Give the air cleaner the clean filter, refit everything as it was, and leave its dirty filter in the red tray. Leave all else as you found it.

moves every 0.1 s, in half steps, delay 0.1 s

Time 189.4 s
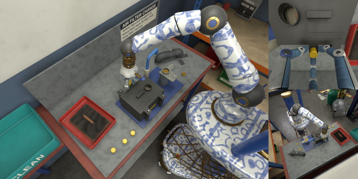C558 R496689379498600499404498472033t500475646i521512646m479512647e569589375

R500462497m500501500
R496450480
R491452459
R483478430
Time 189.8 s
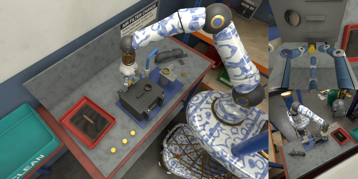C558 R495680374498600499404498472033t500475646i521512646m479513647e571586372

R478508409
R477528402e466512471
R478536400
R478540403
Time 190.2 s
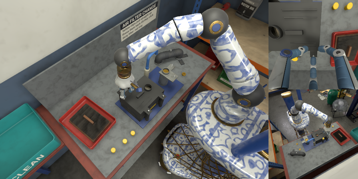C558 R491684353499600499404499472033t500475646i521512646m479513647e564587365

R478540403
R477540402
R478540403
R479540402
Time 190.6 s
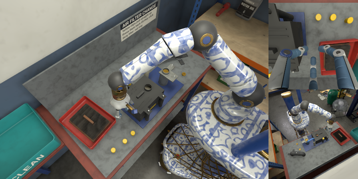C558 R486693331499600499404499472033t500475646i521512646m479513647e555593355

R478538403
R478540403
R478540403
R480538405
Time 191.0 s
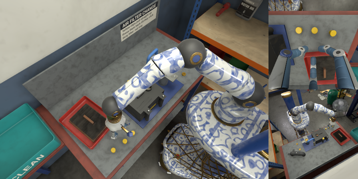C558 R481702310500600499404499473033t500475646i521512646m479513647e546602343

R481536412
R486528433
R490518452
R495508476
